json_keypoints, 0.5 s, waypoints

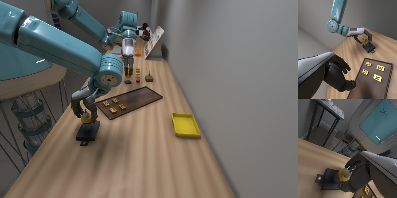R 427 -7 76, 0 0 -100, -100 -1 0, 45, tips 15 17 124, 21 77 125, 4 77 125. L 429 243 171, 0 0 -100, -66 76 0, 33, tips 15 -22 125, 21 -70 125, 4 -71 125. Base. Camera 776 -279 423, -33 78 -53, 89 45 9
{"right": {"points": [427.4, -7.1, 195.9, 460.1, -7.0, 75.9, 394.7, -7.7, 75.9], "thumb": [15.1, 16.6, 124.4], "index": [21.4, 77.1, 125.3], "middle": [3.8, 77.0, 125.3]}, "left": {"points": [429.1, 243.3, 290.7, 411.9, 263.2, 170.7, 446.9, 222.9, 170.8], "thumb": [14.9, -22.3, 124.6], "index": [21.1, -70.4, 125.3], "middle": [4.3, -71.0, 125.2]}, "base": [0.0, 0.0, 0.000]}

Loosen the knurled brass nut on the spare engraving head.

{"right": {"points": [425.9, -6.9, 195.5, 449.5, -30.6, 75.6, 404.0, 16.9, 75.3], "thumb": [15.2, 16.3, 124.4], "index": [21.4, 77.2, 125.3], "middle": [3.8, 77.0, 125.2]}, "left": {"points": [428.9, 243.1, 290.4, 411.7, 262.7, 170.2, 446.6, 222.7, 170.5], "thumb": [14.4, -22.5, 124.3], "index": [21.1, -70.5, 125.6], "middle": [4.2, -71.3, 125.4]}, "base": [-0.3, -0.4, 0.000]}
